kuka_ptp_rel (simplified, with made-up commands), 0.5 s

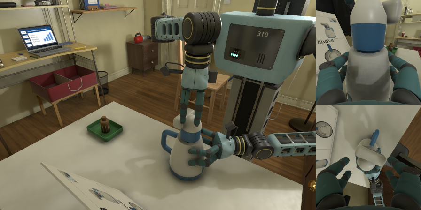R joints 94 8 -82 73 -89 100 33, 497 16 233, 0 0 -100, -84 -54 0, 84, tips 18 -50 131, 19 50 131, -19 50 131, -19 -50 131. L joints 6 37 -44 108 -146 -4 -94, 494 27 101, 71 -71 0, -71 -71 -1, 69, tips 19 42 131, 19 -43 131, -19 -56 131, -19 56 131. Torso joints 648. Base. Camera 882 264 522, -61 -60 -52, -71 71 1

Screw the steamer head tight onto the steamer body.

R: PTP_REL {A1 -1.77, A2 0.13, A3 -1.04, A4 0.74, A5 -1.37, A6 -1.85, A7 -47.18}
R: GRIP(72.9)
R: SET_thumb({thumb_x 0.0, thumb_y 5.8, thumb_z 0.0})
R: SET_index({index_x 0.0, index_y -5.7, index_z 0.1})
R: SET_middle({middle_x 0.0, middle_y -3.6, middle_z -0.1})
R: SET_ring({ring_x 0.0, ring_y 4.8, ring_z 0.1})
L: GRIP(54.4)
L: SET_index({index_x 0.0, index_y 0.0, index_z -1.0})
L: SET_middle({middle_x 0.0, middle_y 0.0, middle_z -1.0})
L: SET_ring({ring_x 0.0, ring_y 0.0, ring_z -1.0})
